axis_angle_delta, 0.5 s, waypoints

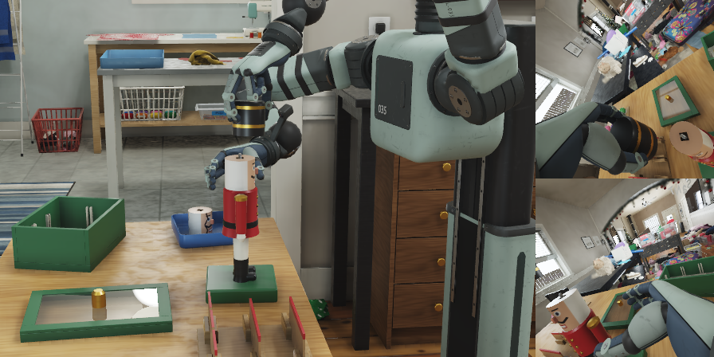R 444 8 182, 27 93 -26, 96 -28 1, 72, tips 13 -3 104, 17 82 105, 3 82 105, -11 82 102. L 462 145 317, 5 8 -100, -94 -35 -8, 45, tips 12 -11 105, 20 -69 106, 6 -69 105, -8 -36 46. Base. Camera 839 1337 530, -31 -92 -25, -95 32 0

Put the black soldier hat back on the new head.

right position: 0.0 0.0 0.0; rotation: -0.14 -0.73 0.67 0.1; gripper: 7.3; thumb: 0.0 0.0 0.0; middle: 0.0 0.0 0.0; ring: 0.0 0.0 0.0
left position: 0.5 -4.0 -0.4; rotation: -0.17 0.05 0.98 25.2; gripper: 3.0; thumb: 0.3 -2.1 -0.4; index: -0.2 1.1 -0.1; middle: 0.0 1.0 -0.2; ring: 0.0 0.0 0.0
base: 0.0 0.0 0.0
